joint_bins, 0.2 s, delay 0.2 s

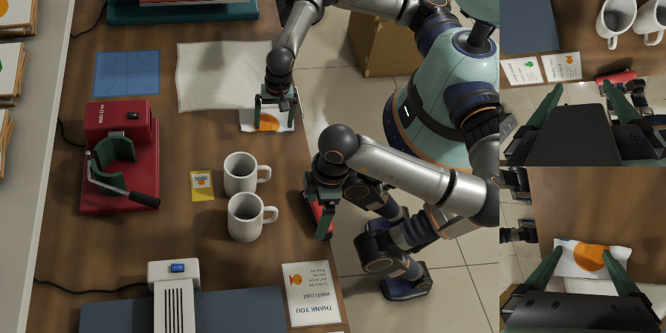R joints 99 17 -101 80 -80 83 -26, 487 -57 13, 0 0 -100, 100 -3 0, 80. L joints 132 52 -117 80 112 -101 24, 467 357 194, 3 1 -100, -1 -100 -1, 80. Torso joints 201. Camera 690 900 1105, -9 -60 -80, -99 11 3

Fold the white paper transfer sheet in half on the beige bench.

128 128 128 128 128 128 128 255 131 126 131 162 126 146 160 127 128
